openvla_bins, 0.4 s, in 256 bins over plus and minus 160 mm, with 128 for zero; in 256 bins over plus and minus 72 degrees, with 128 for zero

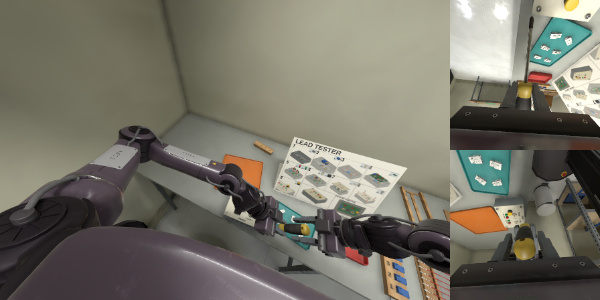R 235 258 489, -61 31 73, -35 72 -60, 48. L 201 272 526, 67 63 39, 34 -73 59, 26. Base. Head 20 50. Camera 756, 0 -64 -77

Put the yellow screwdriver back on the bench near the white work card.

164 135 99 124 136 122 111 128 128 128 128 128 128 37 128 128 128 128 128
